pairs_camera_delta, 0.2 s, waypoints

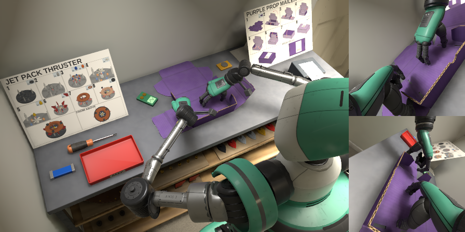R 177 -66 1340, -7 48 87, -95 22 -20, 76, tips 13 2 125, 23 94 125, 6 93 125, -10 41 65, -21 39 58. L 44 -8 1272, -2 44 90, 10 89 -44, 34, tips 15 -13 109, 15 -80 109, 6 -44 75, -10 -40 66, -21 -39 59. Base. Camera 1035, 1 -61 -79

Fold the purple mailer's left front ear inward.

R: position x=+3 y=+7 z=+13 rotation rx=-0.4 ry=+0.2 rz=-0.2 grip=+2 thumb thumb_x=+2 thumb_y=-2 thumb_z=+0 index index_x=+1 index_y=-1 index_z=+0 middle middle_x=+0 middle_y=+0 middle_z=+0 ring ring_x=+0 ring_y=+0 ring_z=+0 little little_x=+0 little_y=+0 little_z=+0 | L: position x=+21 y=-14 z=+12 rotation rx=-4.5 ry=-2.9 rz=-5.2 grip=-1 thumb thumb_x=+1 thumb_y=-1 thumb_z=+0 middle middle_x=+1 middle_y=+0 middle_z=-1 ring ring_x=+0 ring_y=-1 ring_z=+1 little little_x=+0 little_y=+0 little_z=+1 | base forward=+0 left=+0 turn_left=+0.0
